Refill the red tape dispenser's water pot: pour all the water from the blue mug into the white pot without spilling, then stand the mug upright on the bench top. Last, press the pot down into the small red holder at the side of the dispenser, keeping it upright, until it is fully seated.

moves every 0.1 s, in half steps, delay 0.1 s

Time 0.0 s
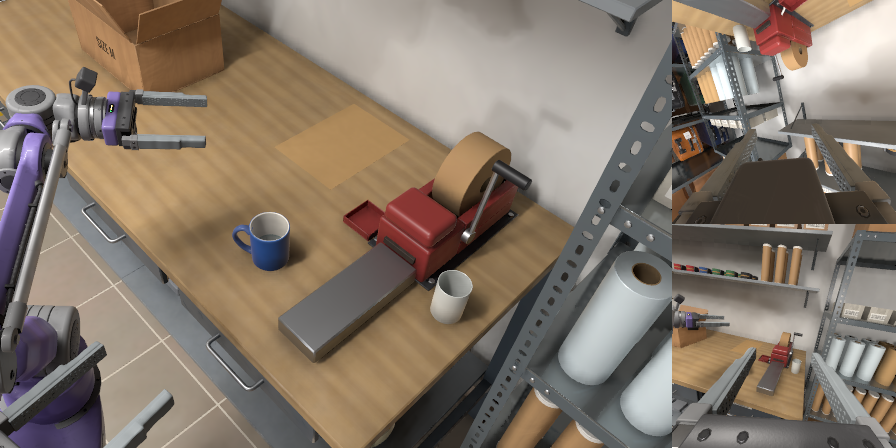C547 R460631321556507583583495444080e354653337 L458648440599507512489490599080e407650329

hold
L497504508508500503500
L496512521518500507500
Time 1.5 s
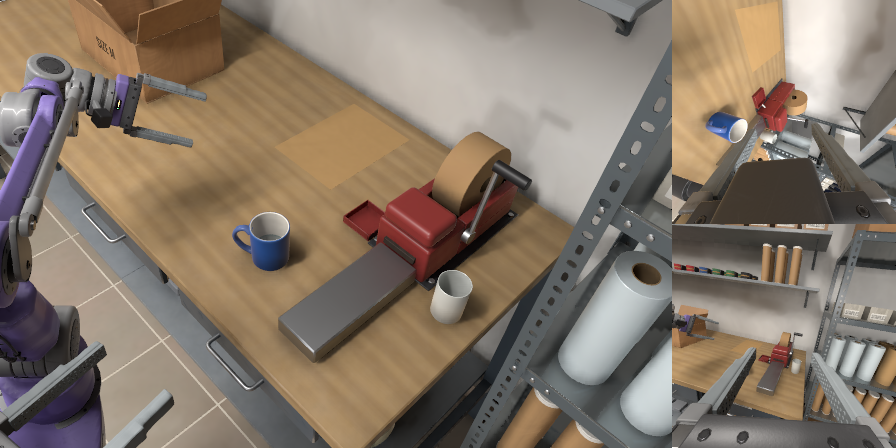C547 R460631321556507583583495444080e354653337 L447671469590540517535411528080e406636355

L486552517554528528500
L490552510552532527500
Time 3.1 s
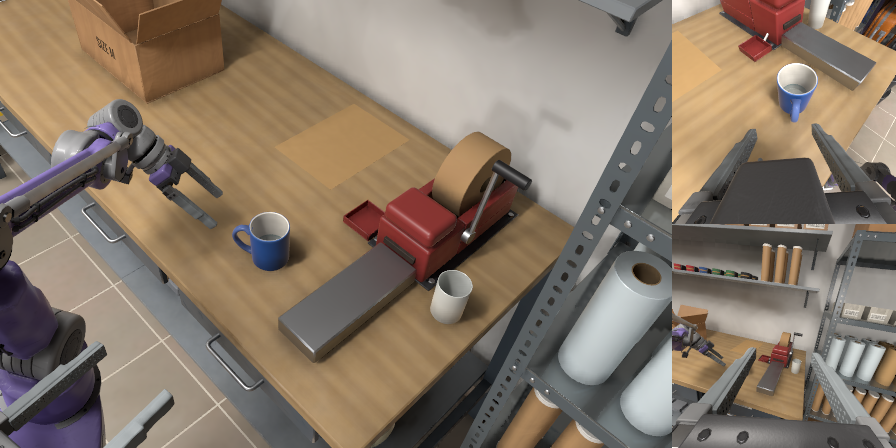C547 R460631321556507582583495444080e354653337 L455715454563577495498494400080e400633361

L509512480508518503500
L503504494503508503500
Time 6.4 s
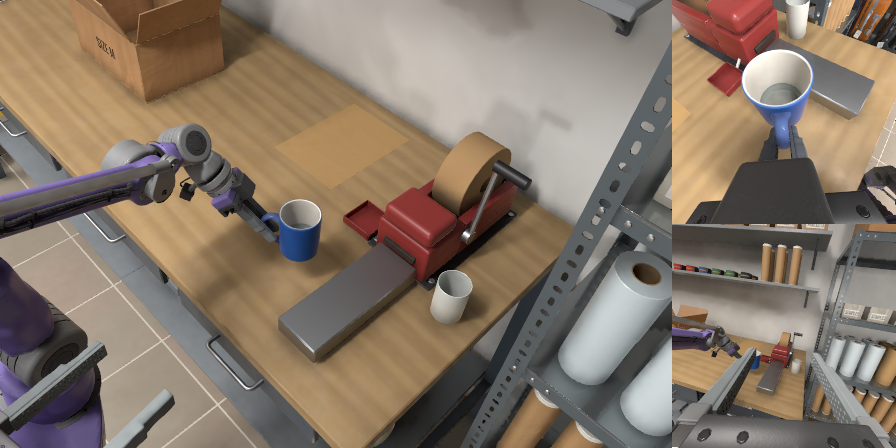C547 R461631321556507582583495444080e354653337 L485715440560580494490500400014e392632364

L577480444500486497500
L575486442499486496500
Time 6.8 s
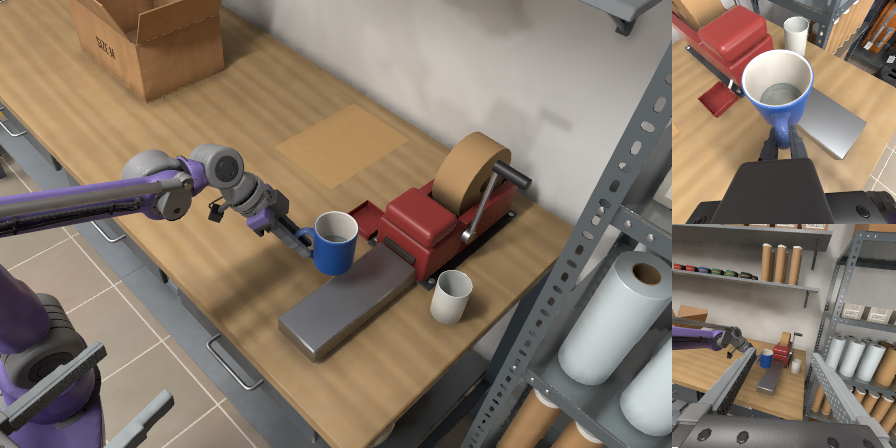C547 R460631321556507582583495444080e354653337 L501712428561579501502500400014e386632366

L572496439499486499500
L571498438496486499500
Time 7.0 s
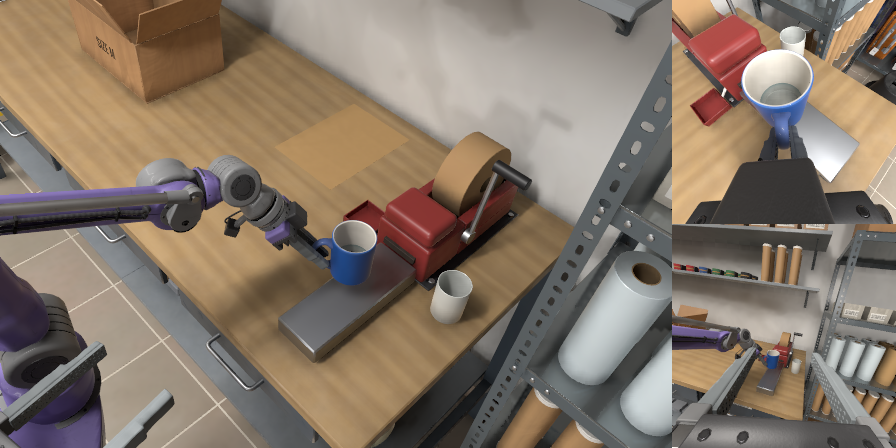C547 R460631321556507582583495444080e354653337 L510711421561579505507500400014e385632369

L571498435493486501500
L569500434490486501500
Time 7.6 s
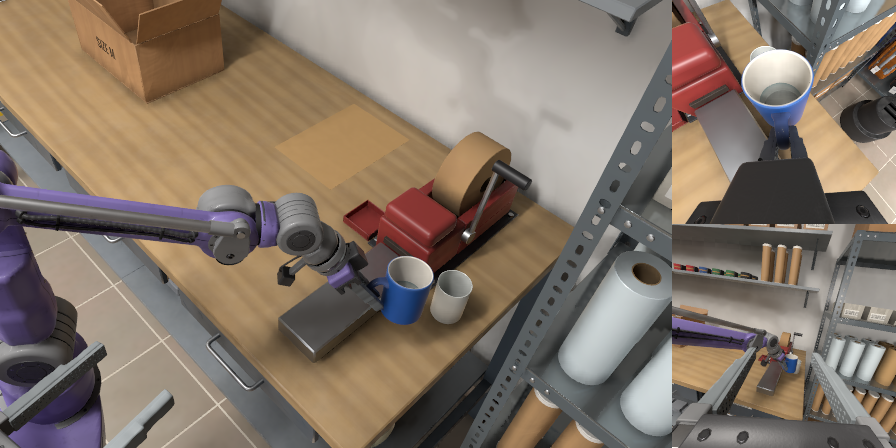C547 R460631321556507582583495444080e354653337 L532712400556583506524490403014e398631379

L568506435479482504500
L567508442475482503500
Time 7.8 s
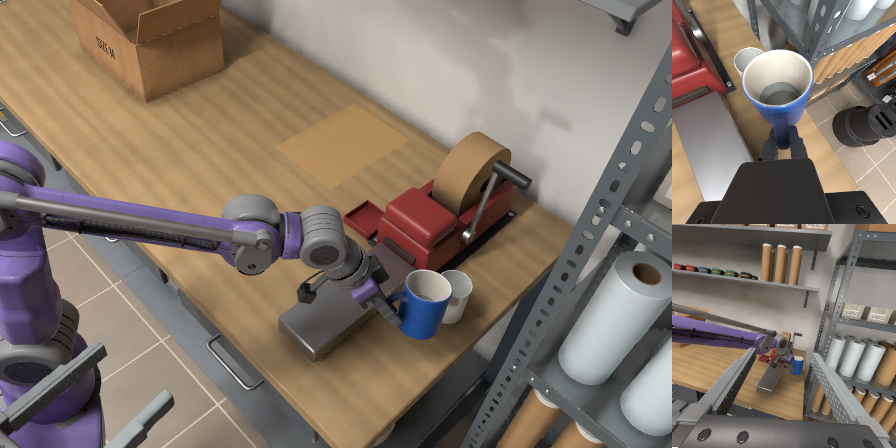C547 R460631321556507582583495444080e354653337 L540713393553585504531484406014e405632380

L561510453475480503500
L548508475475480503500
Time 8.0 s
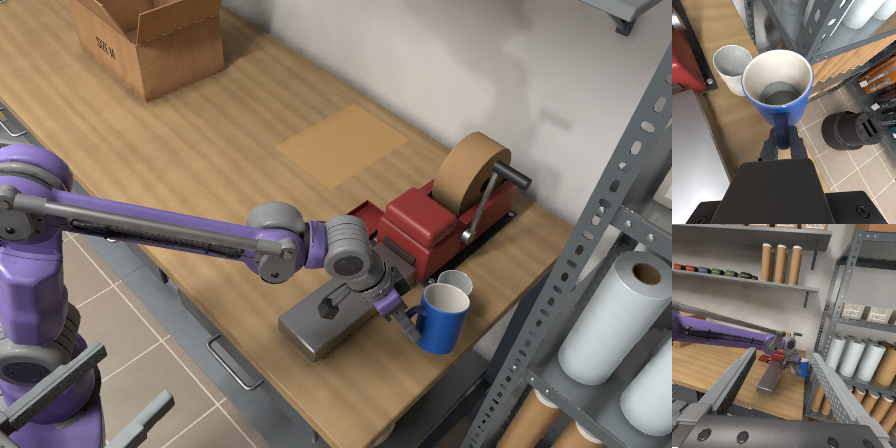C547 R461631321556507582583495444080e354653337 L547714387551586499538476411014e413633381

L535504490476484501500
L521502507480490500500
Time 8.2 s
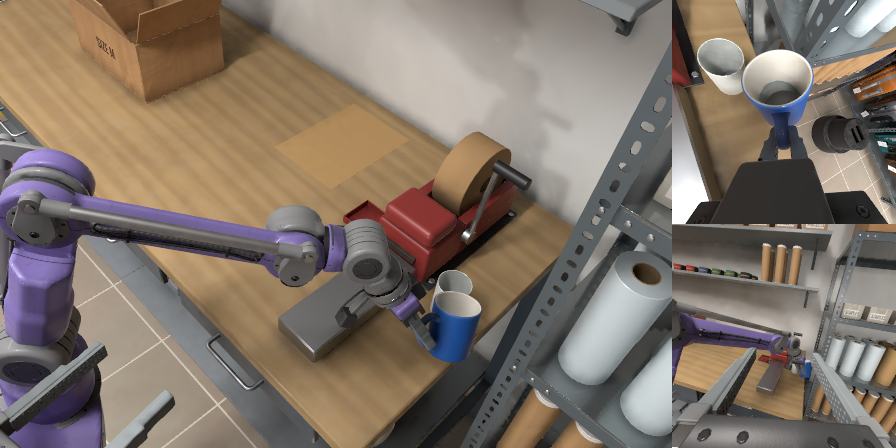C547 R461631321556507582583495444080e354653337 L552715384550586494545469416014e419635381

L510502516486496500500
L503500514492500500500
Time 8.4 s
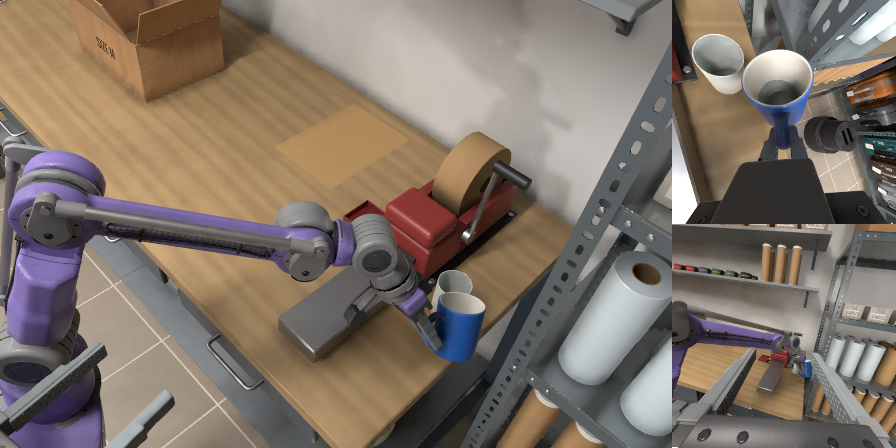C547 R461631321556507582583495444080e354653337 L554716385550586490548463420014e422636381

hold
L499496501500500497500
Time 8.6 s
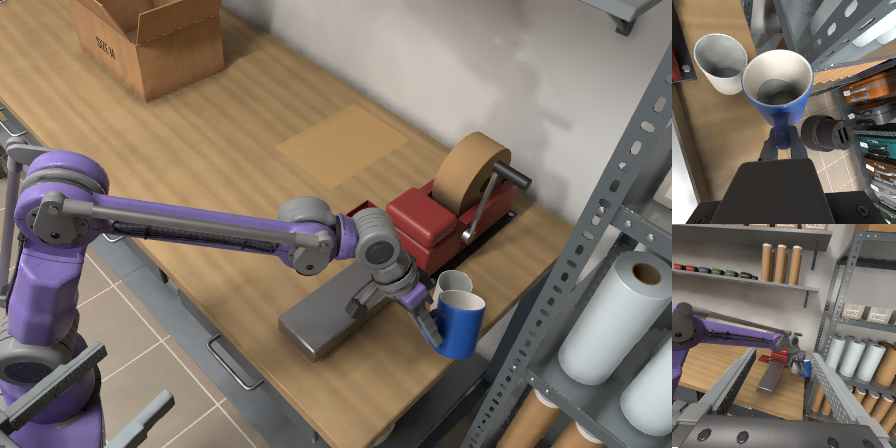C547 R461631321556507582583495444080e354653337 L554716387549586487548461421014e423637382

hold
L499498499
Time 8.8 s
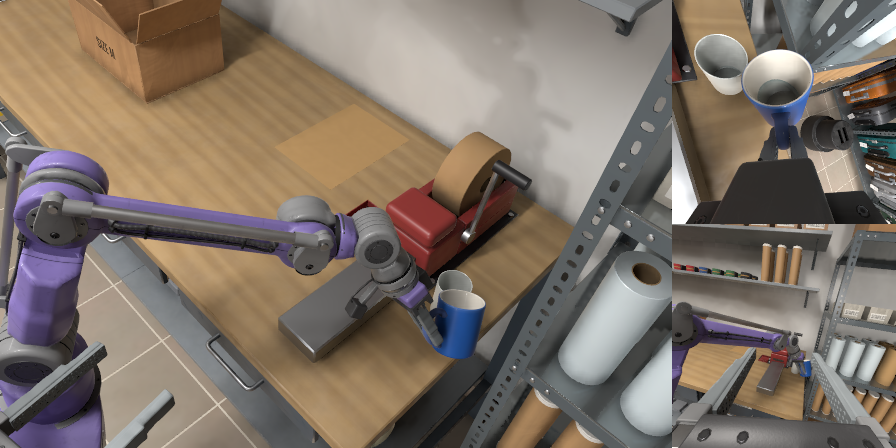C547 R461631321556507583583495444080e354653337 L554716387550586487548461421014e423637382

hold
L500498500
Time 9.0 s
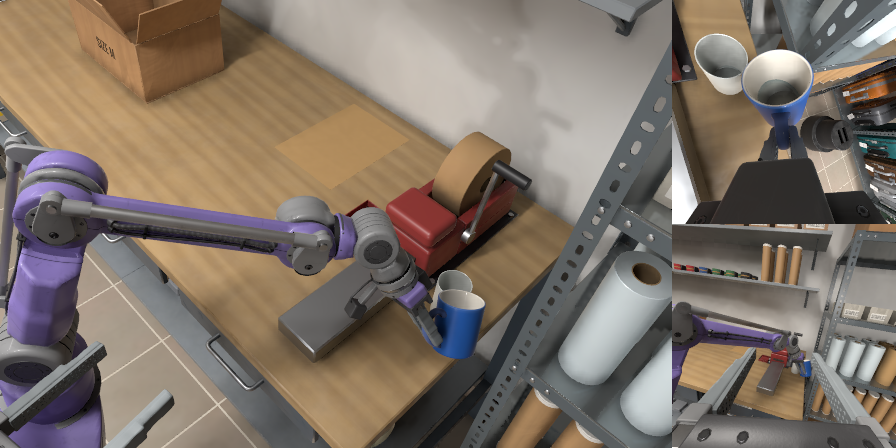C547 R460631321556507583583495444080e354653337 L554716386550586487548461421014e423637382

L501494501496500499500
L503488503489498500500
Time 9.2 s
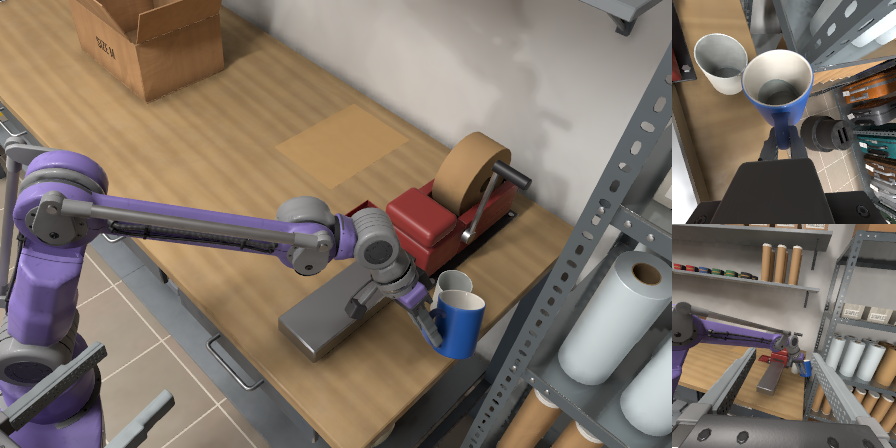C547 R461631321556507583583495444080e354653337 L554716386550586487547461421014e423637382

L503482506480494500500
L503478508475492500500
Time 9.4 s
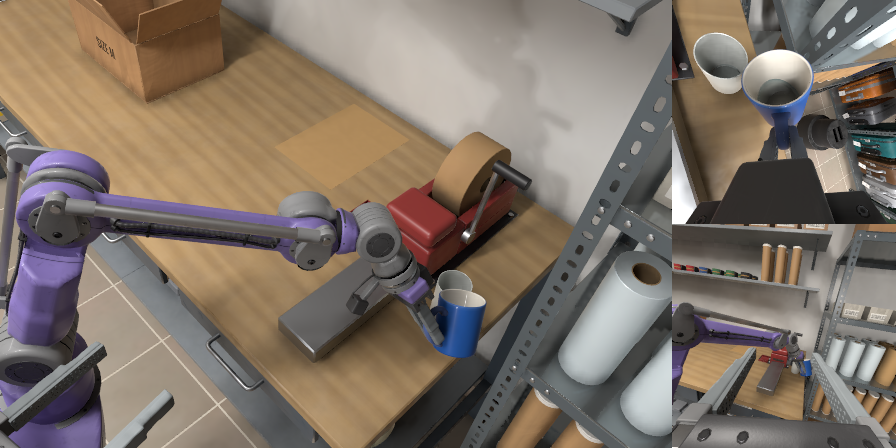C547 R460631321556507583583495444080e354653337 L555715387549585483549456424014e424637383

L504474510472492500500
L506476511470494501500
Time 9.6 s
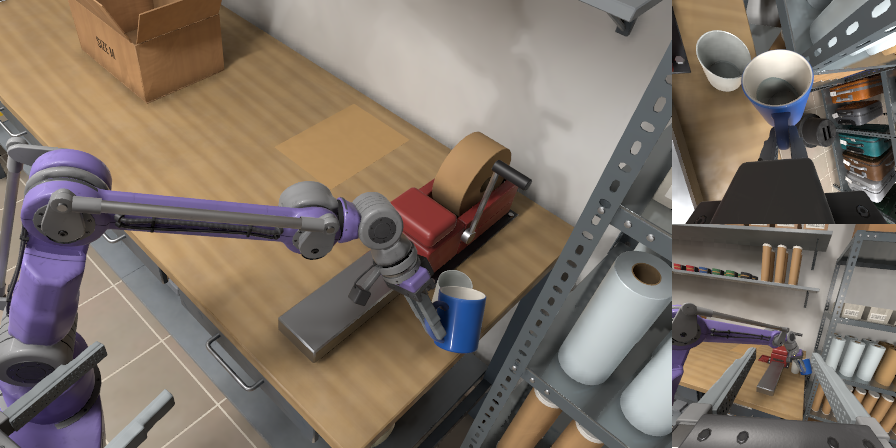C547 R460631321556507583583495444080e354653337 L555712388549583475551449431014e424637384

L506480508473494499500
L506482506476494499500
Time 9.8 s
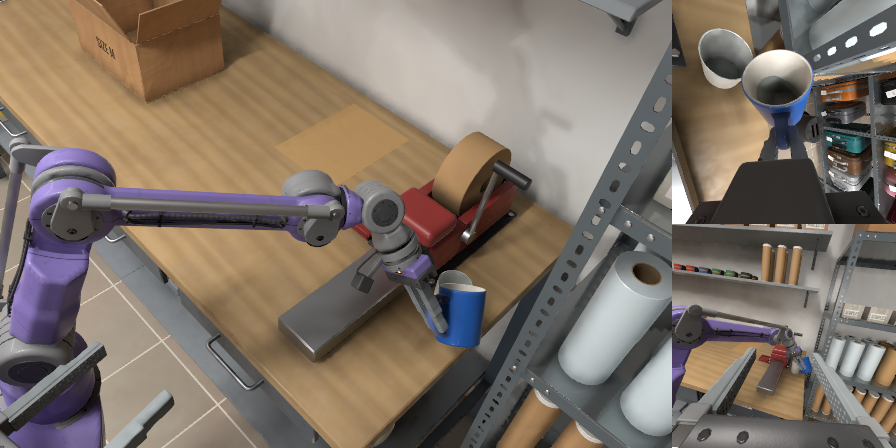C547 R460631321556507583583495444080e354653337 L556710389549580467553442438014e426638385

L503484503480494500500
L504486501483494500500
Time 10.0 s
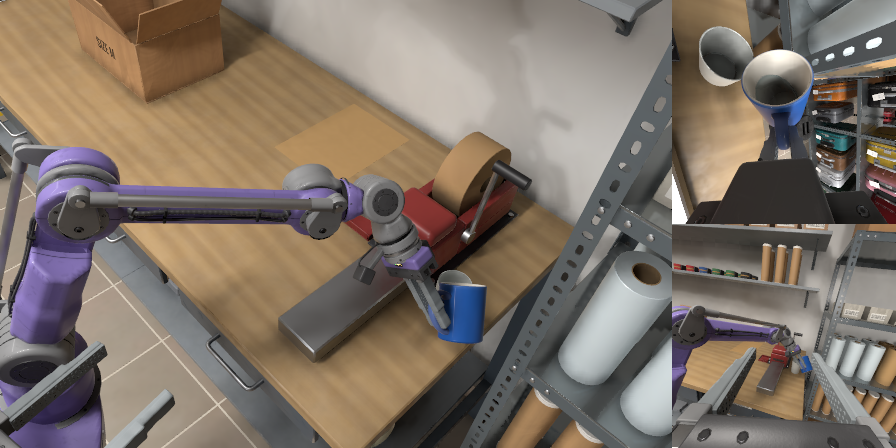C547 R460631321556507583583495444080e354653337 L556708389550577461554437445014e426638386

L503490503484496499500
L503490503486496497500
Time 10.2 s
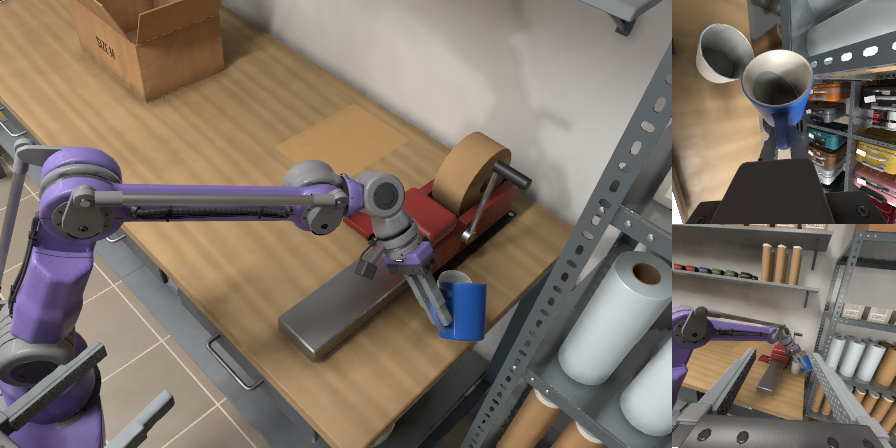C547 R460631321556507583583495444080e354653337 L557707389551575457556434450014e427639387

L503490503487496499500
L503490503487498499500
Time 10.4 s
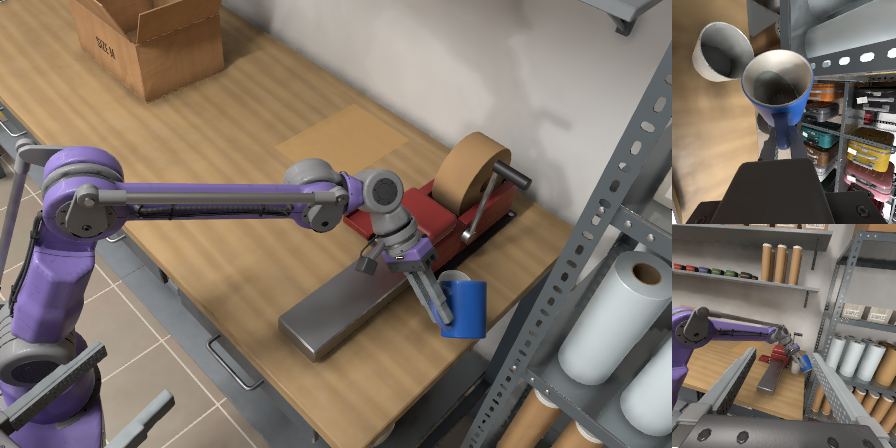C547 R461631321556507583583495444080e354653337 L557706390552572454556431454014e428639387

L503490503487498499500
L503490503487496499500
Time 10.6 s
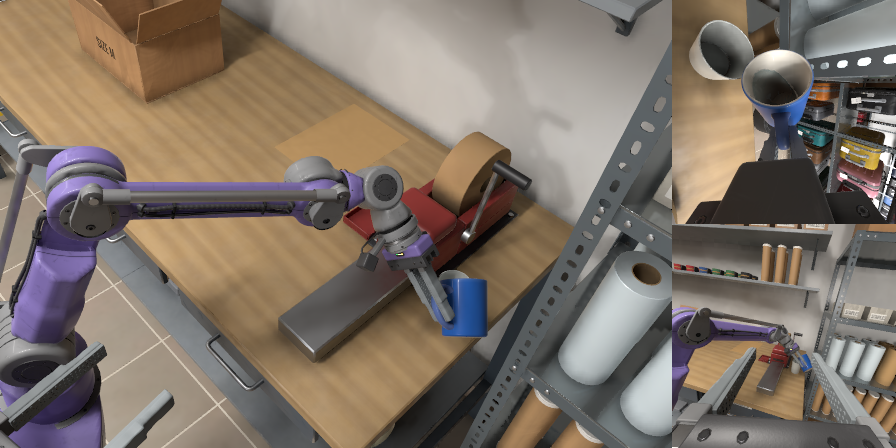C547 R460631321556507583583495444080e354653337 L558705390552570451556429458014e428639388

L501490504487496499500
L501490504486496497500
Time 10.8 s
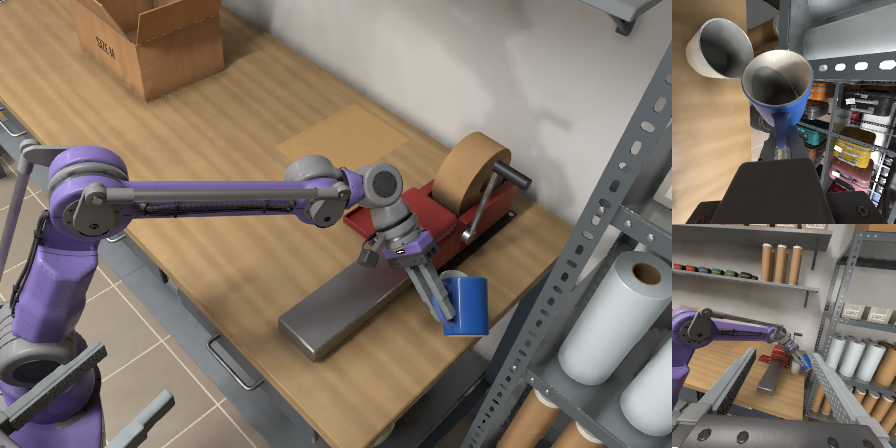C547 R461631321556507583583495444080e354653337 L558705390553568448557427462014e429640389

L501492504486496497500
L501492504487498499500
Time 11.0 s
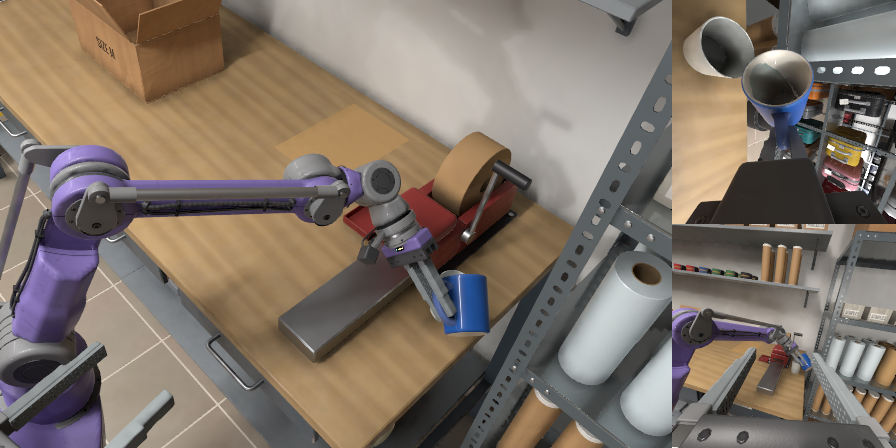C547 R460631321556507583583495444080e354653337 L558704391554564446557425468014e429640389

L501490504487498499500
L503490506487496499500
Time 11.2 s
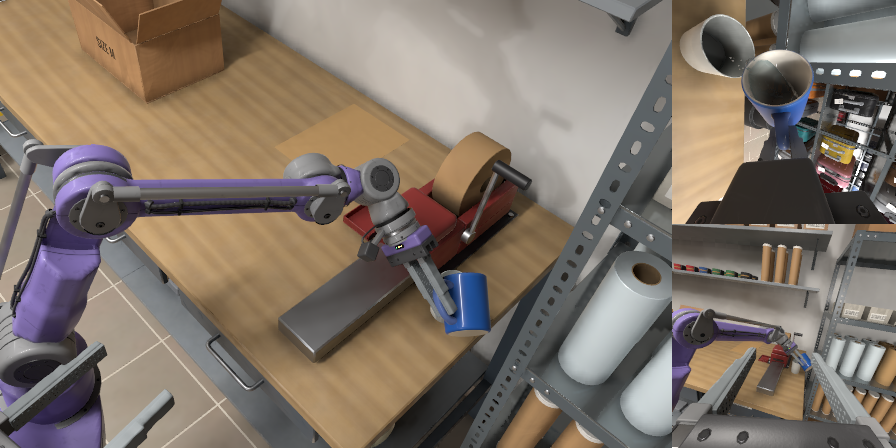C547 R460631321556507583583495444080e354653337 L558703391554562443557423472014e430640390

L503490506486496497500
L501490504486496497500
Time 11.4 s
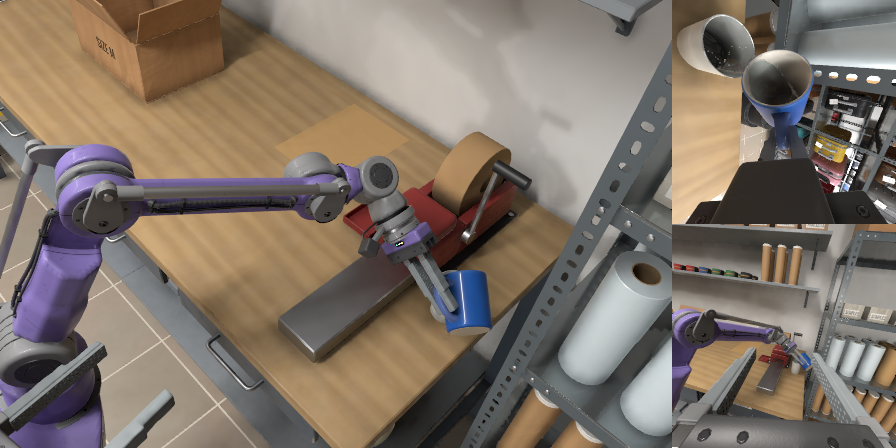C547 R460631321556507583583495444080e354653337 L559702392555559441558422476014e430641391

L501490504487496499500
L501490507487496499500
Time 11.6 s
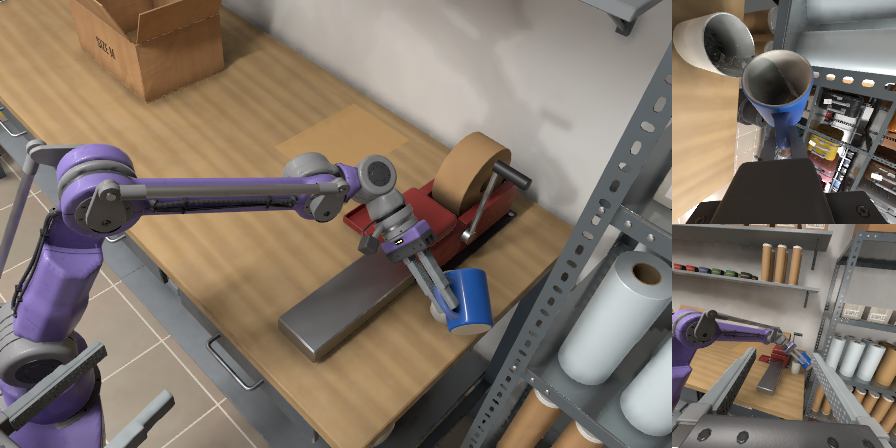C547 R460631321556507583583495444080e354653337 L559701392556555438558420482014e431641391

L501492507486498497500
L500492506486498497500
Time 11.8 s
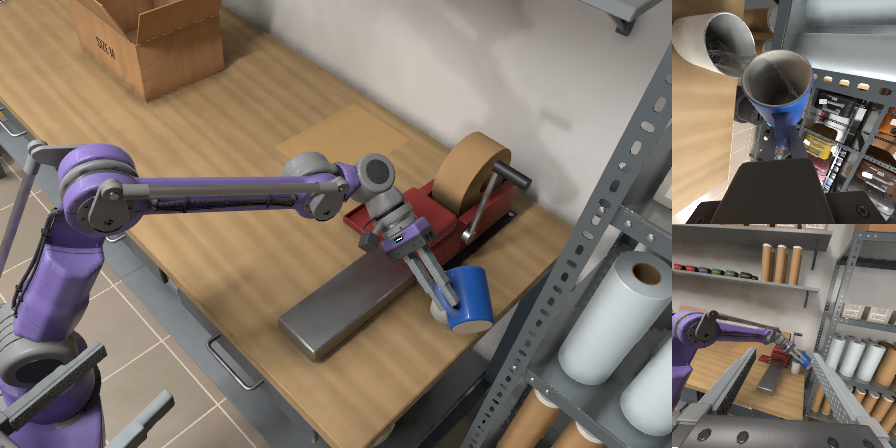C547 R460631321556507583583495444080e354653337 L559701393557553437558420485014e431641392

L501490504486496497500
L503490506486496497500
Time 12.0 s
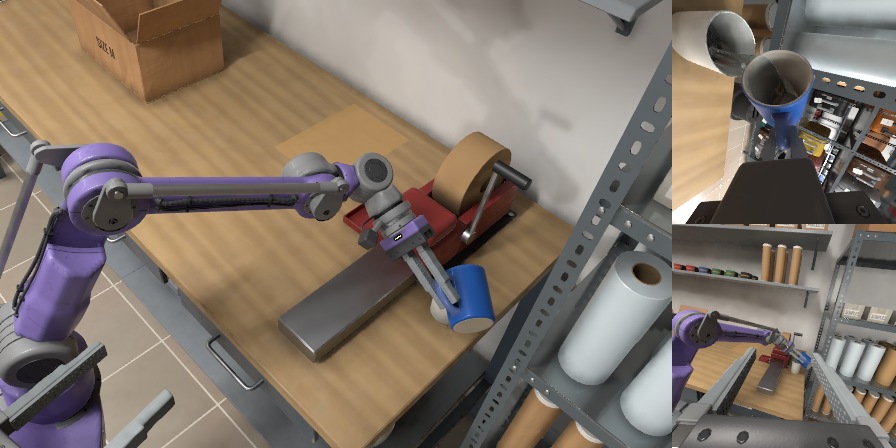C547 R461631321556507583583495444080e354653337 L559700393558548434557419491014e432642393

L501492507487496496500
L500492508489496497500
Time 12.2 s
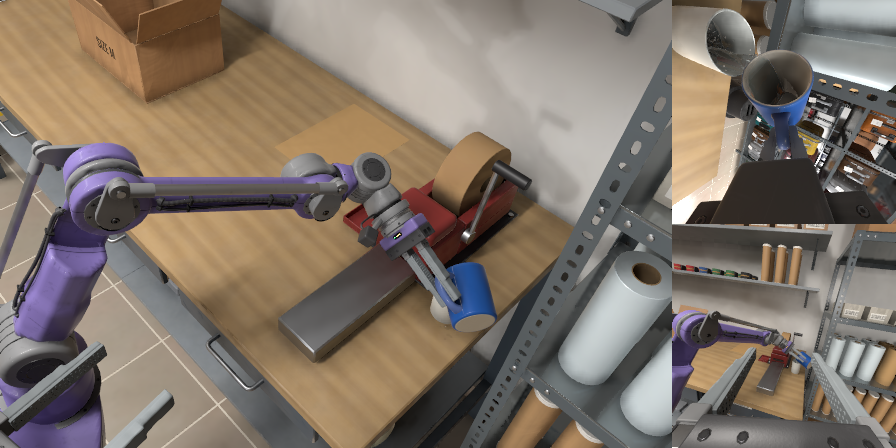C547 R460631321556507583583495444080e354653337 L560699394559544433557418496014e432642393

L501490507486498497500
L501490507486498497500
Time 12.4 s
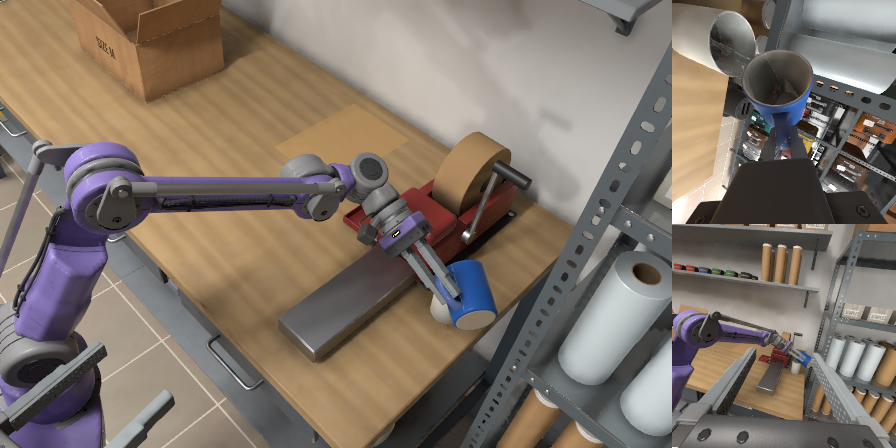C547 R460631321556507583583495444080e354653337 L560698395561540432556417501014e432642394

L501492510483496497500
L500490511483494497500
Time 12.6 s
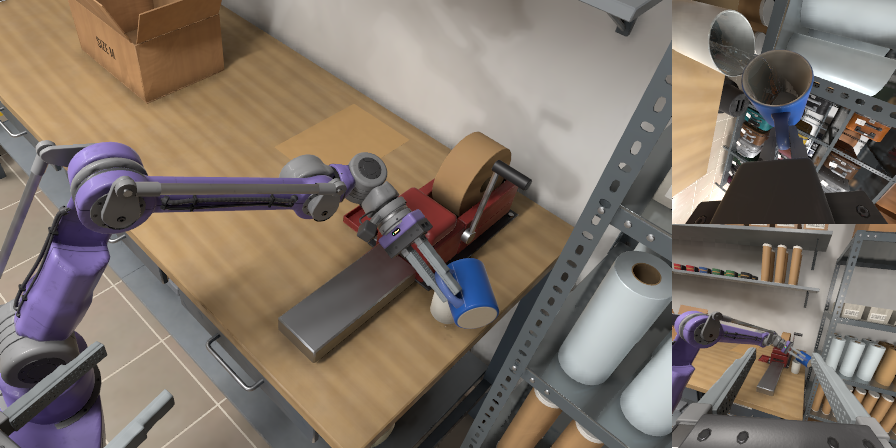C547 R461631321556507583583495444080e354653337 L560697396562536430556417506014e433643395

L500488511482496496500
L500488511482496496500
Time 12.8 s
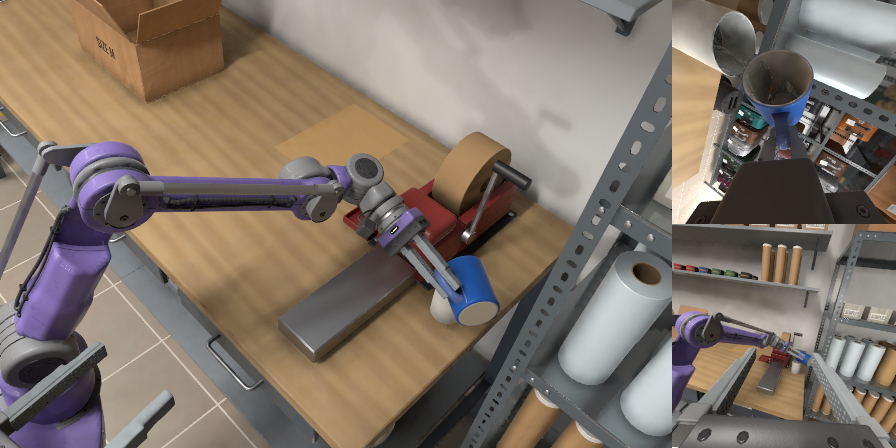C547 R460631321556507583583495444080e354653337 L560696397563531429555417513014e434643396

L501488513480494494500
L500490514479494496500
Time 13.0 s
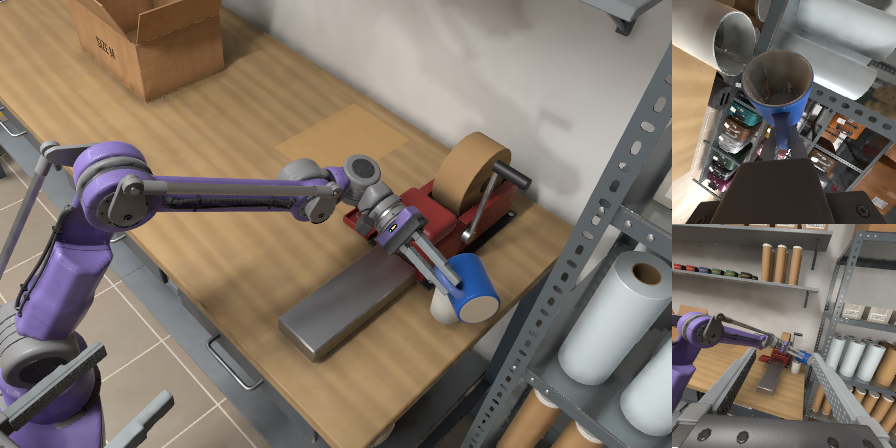C547 R460631321556507583583495444080e354653337 L560695398565524428553418520014e434644397

L499490516479496496500
L499490516480496494500
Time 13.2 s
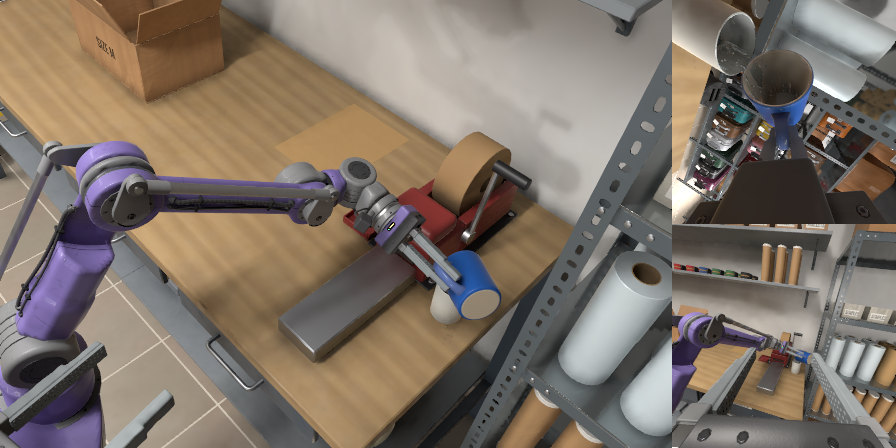C547 R460631321556507583583495444080e354653337 L560694400567518428552419528014e435645397

L499490513480496494500
L499492510484496496500
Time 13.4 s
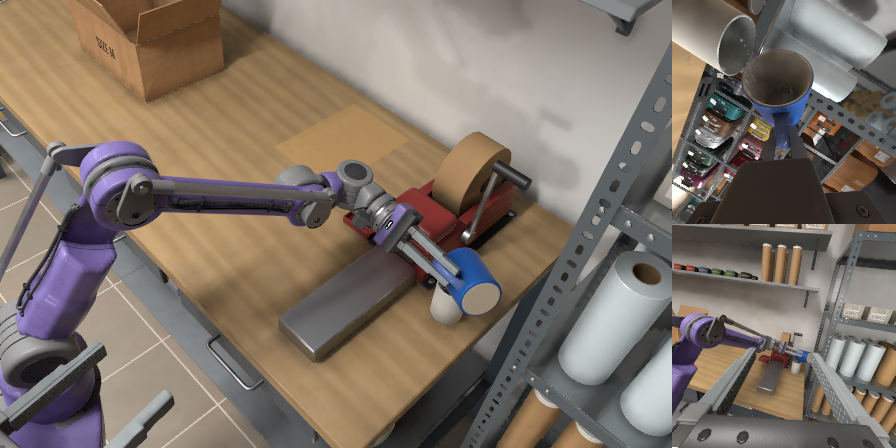C547 R460631321556507583583495444080e354653337 L560693402568511428550420535014e436645399

L499494507490496496500
L499498504496498499500
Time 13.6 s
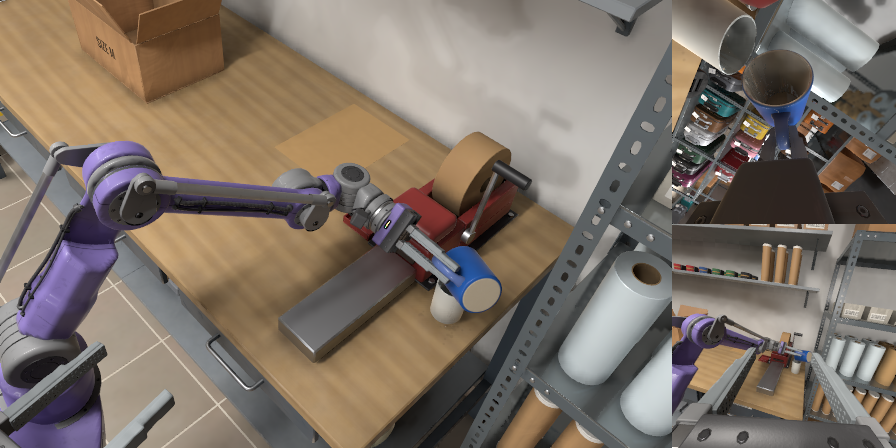C547 R460631321556507583583495444080e354653337 L560693403569506428548422539014e436646399

hold
hold
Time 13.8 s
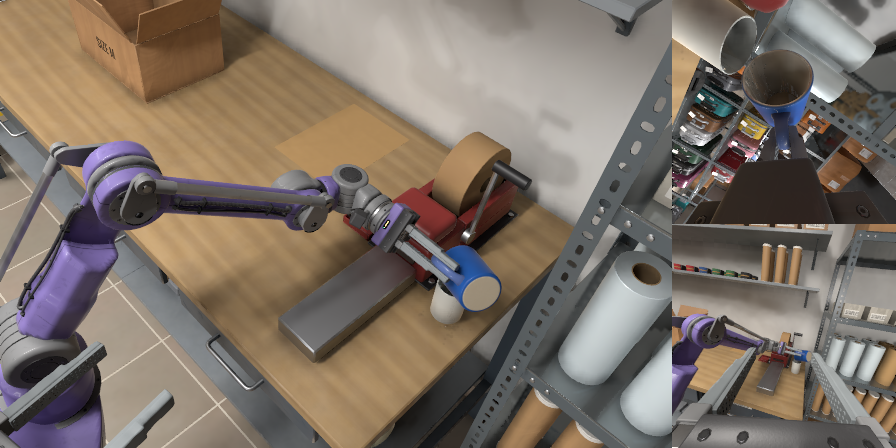C547 R460631321556507583583495444080e354653337 L560692403570506428548422541014e436646399

hold
hold
